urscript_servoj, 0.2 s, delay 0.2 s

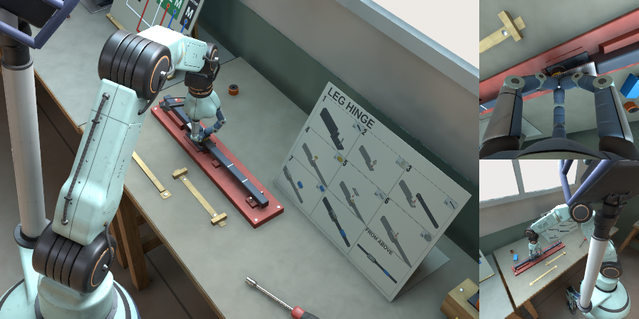R joints -45 25 98 -9 51 1, 344 354 900, -1 -1 -100, 66 76 -1, 5, tips 0 -10 132, 9 5 132, -9 5 132. Torso joints 208. Base. Camera 2 -694 1996, 27 62 -74, 92 -39 1
servoj([-0.7811, 0.4420, 1.7042, -0.1631, 0.8820, 0.0218])
rq_move(247)
set_thumb([0.000, -0.010, 0.132])
set_index([0.009, 0.005, 0.132])
set_middle([-0.009, 0.005, 0.132])
set_torso([0.208])
set_base([0.000, 0.000, 0.0000])

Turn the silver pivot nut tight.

servoj([-0.7819, 0.4419, 1.7046, -0.1660, 0.8813, 0.1122])
rq_move(255)
set_thumb([0.000, -0.001, 0.126])
set_index([-0.004, -0.001, 0.122])
set_middle([0.003, -0.003, 0.122])
